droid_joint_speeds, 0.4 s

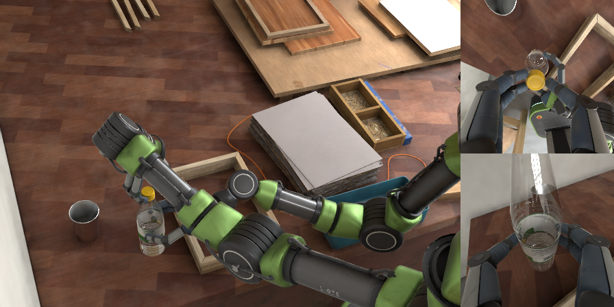R joints -11 14 88 60 -58 43, 715 0 95, 86 30 -40, 33 -95 0, 54, tips 0 -34 144, 12 36 146, -12 38 146. L joints -13 62 48 43 -110 98, 723 -3 219, 0 0 -100, -35 -94 0, 26, tips 0 21 145, 12 -23 147, -12 -22 147. Torso joints 164. Camera 242 817 1344, 23 -65 -72, -92 -39 6

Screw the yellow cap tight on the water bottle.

[0.00, 0.00, 0.00, 0.00, 0.00, 0.00, 0.69, 0.000, 0.000, 0.000, 0.000, 0.000, 0.000, 0.000, 0.000, 0.000, -0.05, -0.37, 0.75, -0.48, 0.64, 1.46, 0.71, 0.000, 0.012, 0.002, 0.000, -0.007, -0.001, 0.000, -0.015, 0.000, 0.000]
